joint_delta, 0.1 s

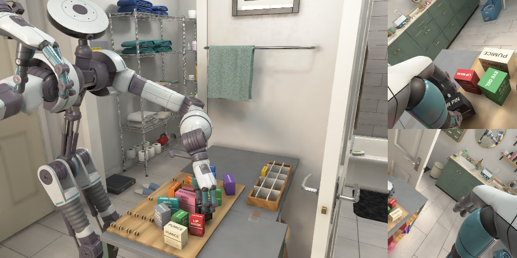R joints 3 77 65 119 90 -107 19, 405 -563 1390, 0 0 -100, 100 0 0, 119, tips 21 -14 152, 30 130 154, 6 130 155. L joints 81 18 -84 93 46 -57 35, 682 -185 898, 0 0 -100, -71 71 0, 23, tips 22 -35 153, 34 -79 154, 9 -79 154. Torso joints 526. Base. Camera 951 -1081 1490, -31 90 -29, 95 32 -1

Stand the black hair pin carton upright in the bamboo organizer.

R500500500500500500500500 L519511517517523477496485t501483496i499509497m500508497 B500500500
